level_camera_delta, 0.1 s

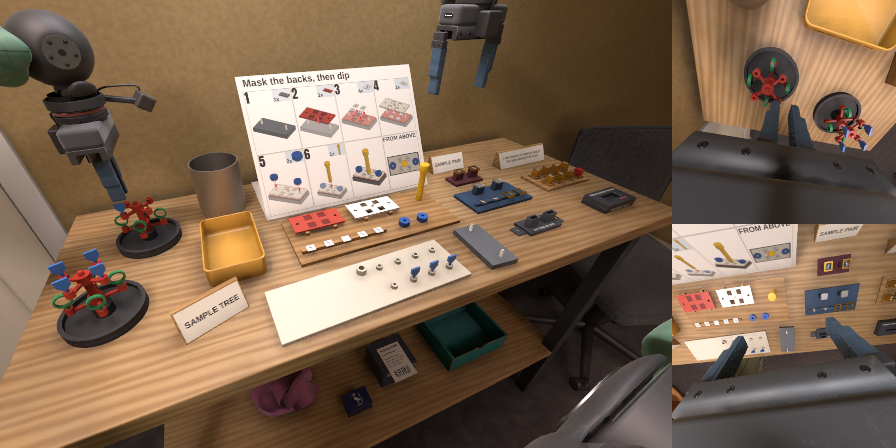R 230 125 624, 0 100 0, 88 0 48, 110. L -368 260 457, 0 100 0, 40 0 -92, 14. Camera 391, 0 58 81, 100 0 0

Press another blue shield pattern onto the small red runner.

R501500500500500500500 L545487492500500500500
